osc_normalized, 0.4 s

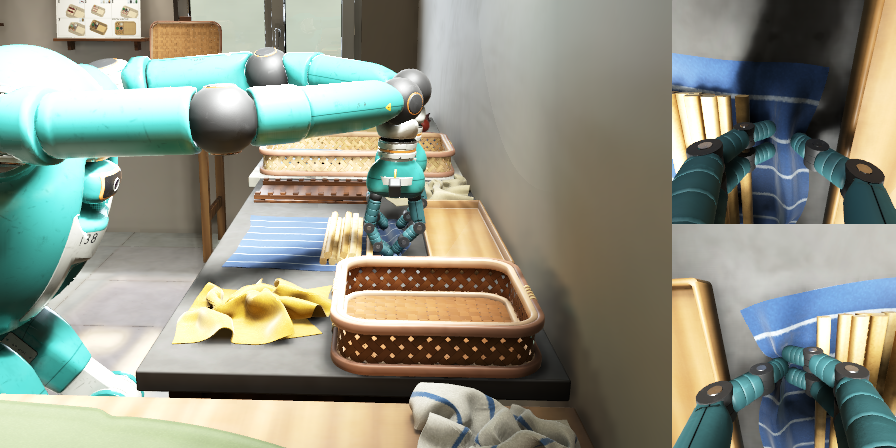R 650 -95 16, -2 -1 -100, -100 1 2, 0, tips 0 -4 142, 12 6 145, -12 8 145. L 655 63 18, -10 0 -99, 99 -1 -10, 13, tips 0 15 144, 12 -16 146, -12 -15 146. Base. Camera 609 -1269 391, -4 96 -27, 100 4 0

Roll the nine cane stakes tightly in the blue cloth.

[0.000, 0.000, 0.000, 0.000, 0.000, 0.000, 1.00, 0.000, 0.000, 0.000, 0.000, 0.000, 0.000, 0.000, 0.000, 0.000, -0.004, -0.001, -0.001, 0.000, 0.000, 0.000, 0.94, 0.000, -0.043, -0.017, 0.000, 0.030, -0.010, 0.000, 0.030, -0.010, 0.000, 0.000, 0.000]
